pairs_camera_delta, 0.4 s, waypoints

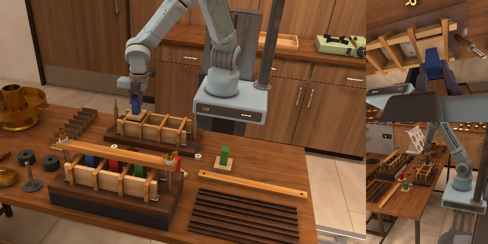R -165 -76 1186, -5 86 51, -97 -17 19, 25. Base. Camera 704, 5 -86 -51

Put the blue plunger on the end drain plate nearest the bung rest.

position x=+0 y=+9 z=+5 rotation rx=+0.0 ry=-0.1 rz=+0.0 grip=-11 | base forward=+0 left=-1 turn_left=+0.0
